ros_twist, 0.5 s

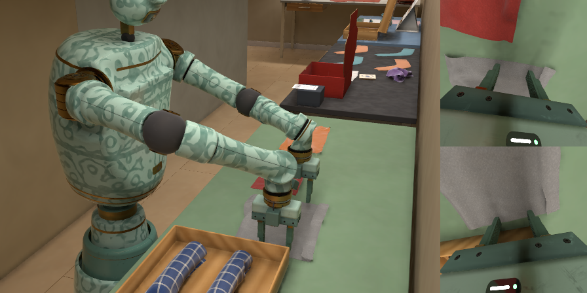R 574 -193 824, 0 -1 -100, 100 1 0, 56. L 571 72 826, 0 0 -100, 100 -2 0, 56. Base. Camera 813 -1222 1512, -32 87 -38, 94 35 0

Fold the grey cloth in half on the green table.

right_twist: {linear: {x: -0.001, y: 0.001, z: -0.025}, angular: {x: 0.00, y: 0.00, z: 0.00}}
right_gripper: {position: 0.056}
left_twist: {linear: {x: 0.000, y: 0.001, z: -0.024}, angular: {x: 0.00, y: 0.00, z: 0.00}}
left_gripper: {position: 0.056}
cmd_vel: {linear: {x: 0.000, y: 0.000}, angular: {z: 0.000}}
